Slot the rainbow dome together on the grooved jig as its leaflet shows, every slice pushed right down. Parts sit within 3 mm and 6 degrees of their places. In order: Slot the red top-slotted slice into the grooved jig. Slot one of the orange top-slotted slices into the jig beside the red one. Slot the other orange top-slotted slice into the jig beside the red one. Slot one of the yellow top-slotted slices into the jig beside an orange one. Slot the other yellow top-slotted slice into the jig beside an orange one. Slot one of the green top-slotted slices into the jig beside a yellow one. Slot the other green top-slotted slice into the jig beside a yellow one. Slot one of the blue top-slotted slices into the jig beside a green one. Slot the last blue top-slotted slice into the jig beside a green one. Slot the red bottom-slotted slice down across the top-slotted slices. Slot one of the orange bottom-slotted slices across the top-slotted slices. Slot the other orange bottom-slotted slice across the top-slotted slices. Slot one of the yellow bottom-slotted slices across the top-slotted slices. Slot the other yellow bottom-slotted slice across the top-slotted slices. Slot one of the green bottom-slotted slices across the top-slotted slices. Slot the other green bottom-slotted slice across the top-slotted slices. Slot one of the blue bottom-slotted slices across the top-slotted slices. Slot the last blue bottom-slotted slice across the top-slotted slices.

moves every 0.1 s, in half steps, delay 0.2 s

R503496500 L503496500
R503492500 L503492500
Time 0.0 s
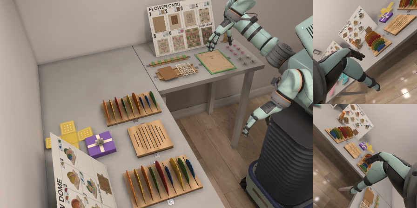C541 R560658525500600500408500460081t513490603i518589604m503590605e589655597 L577682427500600500592500540080t513510603i518411604m503410605e647661384

R506480500e501486499 L506480500e508478503
R508468501500500503500e507470502 L507468502500500503500e517458507
R510458502e512456505 L508456503e519446510
R508450503e513450502 L507450502e516444512
R504444502e511448498 L506444500e513444515
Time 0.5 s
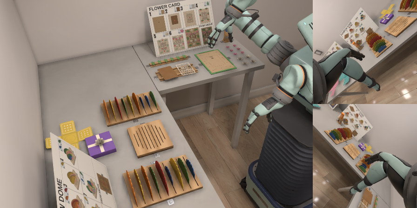C541 R561653526499600500408499460081t513490603i518589604m503590605e590652597 L577676428499600500592501540080t513510603i518411604m503410605e650655385

R501452499e509452498 L501452499e509452513
R500460497e508456501 L499460499e509458510
R500458500e510456502 L500458500e509456510
R503456500e510456502 L503458500e509458510
R503460500e510456502 L504460502e508460509
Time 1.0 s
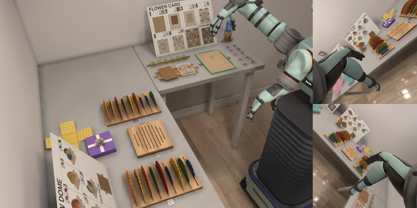C541 R562640526500600500408500460081t513490603i518589604m503590605e594637597 L578663428499600500592501540080t513510603i518411604m503410605e654640389

R503460500e510456502 L504462499e508460509
R501458499e508456501 L501460499e506458510
R500460497e507456499 L501460499e506458510
R500456497e509454498 L501456499e505458512
R503460500e507458499 L501462499e504462510
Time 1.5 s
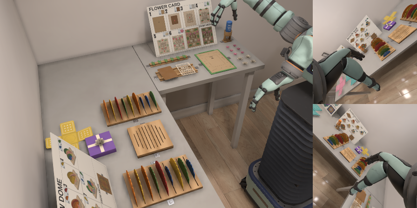C541 R562629526499600500408499460081t513490603i518589604m503590605e597624598 L578652428499600500592501540080t513510603i518411604m503410605e657627392

R503460500e507458499 L501460499e504460510
R500460500e507456499 L500458500e504460510
R499460499e506456498 L501462499500500500500e504462510
R500460497500500500500e506456498 L501462499e504462510
R501468499e506460500 L501468499e502466509
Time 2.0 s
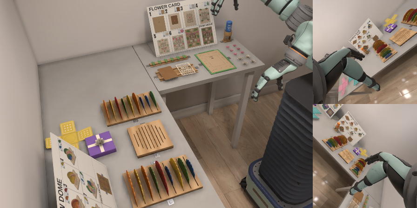C541 R561618526499600500408499460081t513490603i518589604m503590605e600612598 L578641428499600500592501540080t513510603i518411604m503410605e659615394

R500478497e504468502 L501478499500500500500e500472506
R500490497500500500500 Le498486504
L500498500
hold
R501492501500500500500 L501494499500500500500
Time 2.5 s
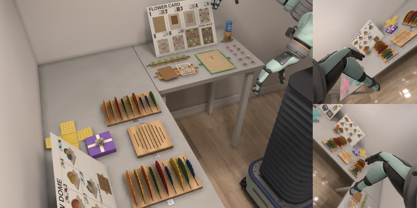C541 R561613525500600500408500460081t513490603i518589604m503590605e601602599 L577636428500600500592500540080t513510603i518411604m503410605e660606396

R504494502
R506494500
B503499500
B510496499
B519493497
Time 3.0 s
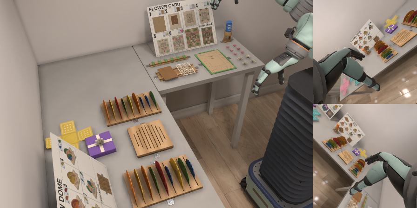C541 R560613525500600500408500460081t513490603i518589604m503590605e601603598 L577636427500600500592500540080t513510603i518411604m503410605e660607396

B529489496
B537486495
B544483494
B550481493
B554479492
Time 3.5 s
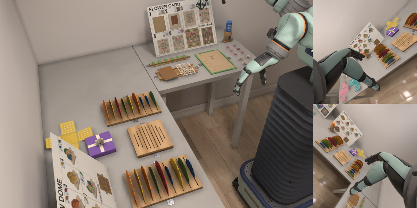C541 R545613526500600500408500461081t513490603i518589604m503590605e589603598 L560636428500600500592500539080t513510603i518411604m503410605e645607396

L504494502 B557478492
B560477492
B561477491
B560477491
B557478492
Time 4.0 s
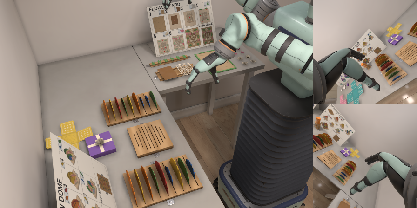C541 R511613530500600500407500464081t513490603i518589604m503590605e559603600 L524636431500600500593500536080t513510603i518411604m503410605e609607396

B553480493
B548482493
B541485494
B534487495
B526490497
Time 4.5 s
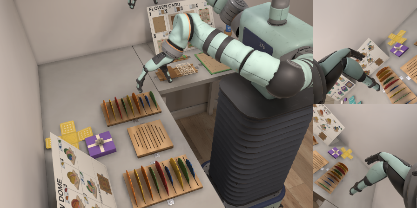C541 R479613534500600500406500467081t513490603i518589604m503590605e529603604 L489636435500600500594500533080t513510603i518411604m503410605e573606397

B517494498
hold
hold
hold
hold
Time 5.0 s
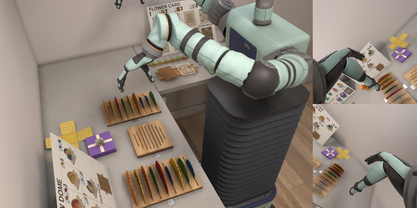C541 R469613535500600500405500468081t513490603i518589604m503590605e517602605 L477636436500600500595500532080t513510603i518411604m503410605e559606398

hold
hold
hold
hold
hold
